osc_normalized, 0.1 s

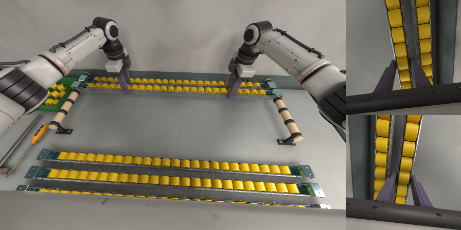R 611 -238 69, 0 0 -100, -100 1 0, 40. L 614 242 70, 0 0 -100, 100 -1 0, 40. Base. Head 3 54. Camera 144 4 524, 58 3 -81, 5 -100 0

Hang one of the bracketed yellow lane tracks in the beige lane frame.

[0.003, 0.000, -0.026, 0.000, 0.000, 0.000, 0.54, -0.003, -0.001, -0.027, 0.000, 0.000, 0.000, 1.00, 0.000, 0.000, 0.000, 0.000, 0.000]
